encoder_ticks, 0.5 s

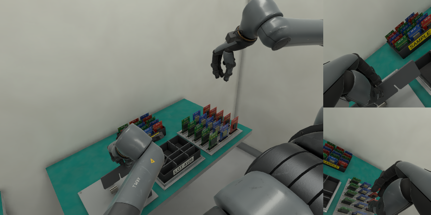R joints 79 56 -56 130 64 -98 86, 504 -33 366, 0 0 -100, 100 0 0, 17, tips 17 30 124, 25 64 125, 6 64 124, -13 40 67. L joints -1 74 -22 127 25 -61 67, 521 344 131, 8 2 -100, -97 -24 -9, 0, tips 16 -40 123, 24 -54 125, 6 -53 124, -13 -41 58. Torso joints 690. Camera 1 404 643, 79 -32 -52, -42 -90 -9
2951,2688,1410,3530,2775,935,3023,17,17,30,124,25,64,125,6,64,124,-13,40,67,2033,2888,1802,3488,2328,1350,2814,0,16,-40,123,24,-54,125,6,-53,124,-13,-41,58,690

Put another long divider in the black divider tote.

2950,2689,1410,3531,2775,936,3023,18,17,30,123,25,64,125,6,63,125,-13,40,67,2267,2680,1598,3442,2213,1162,2846,0,21,-72,106,23,-36,116,6,-37,115,-13,-42,56,690
